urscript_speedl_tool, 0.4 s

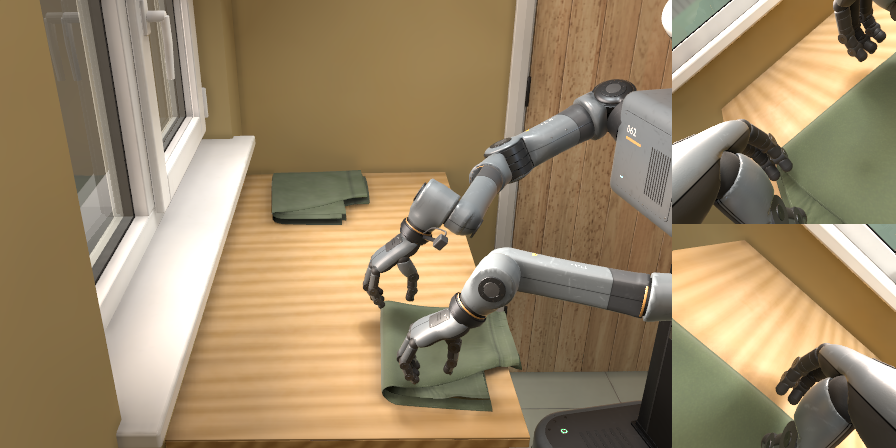R 105 805 1262, 15 99 1, -99 15 0, 42, tips 17 17 123, 26 76 124, 6 76 125, -15 76 121. L 156 815 1047, 6 100 3, 99 -5 -13, 41, tips 17 -18 124, 26 -76 125, 6 -76 125, -15 -75 121. Base. Camera 880, -1 45 89, 100 2 0

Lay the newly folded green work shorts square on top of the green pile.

speedl(in_tool([-0.001, 0.025, 0.021, 0.03, 0.01, 0.02]), a=5) # right
rq_move(142) # right
set_thumb([0.000, 0.000, 0.000]) # right
set_index([0.000, 0.000, 0.000]) # right
set_middle([0.000, 0.000, 0.000]) # right
set_ring([0.000, 0.000, 0.000]) # right
speedl(in_tool([0.036, -0.099, -0.013, -0.14, 0.04, -0.16]), a=5) # left
rq_move(143) # left
set_thumb([0.000, 0.000, 0.000]) # left
set_index([0.000, 0.000, 0.000]) # left
set_middle([0.000, 0.000, 0.000]) # left
set_ring([0.000, 0.000, 0.000]) # left
set_base([0.000, 0.000, 0.000])
